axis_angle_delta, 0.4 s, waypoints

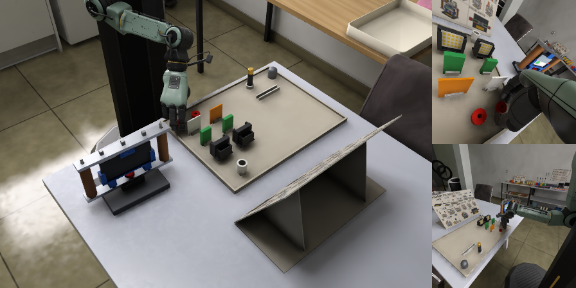R 367 195 788, 0 0 -100, 98 -18 0, 37, tips 19 28 148, 30 84 150, 8 84 149, -13 48 80. Base. Camera 1455 265 1778, -70 3 -71, 4 100 1

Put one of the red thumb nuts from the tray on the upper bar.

gripper: 2.7; thumb: 0.0 0.5 0.0; index: 0.0 -0.5 0.0; middle: 0.0 -0.5 0.0; ring: 0.0 0.0 0.0
base: 0.0 0.0 0.0
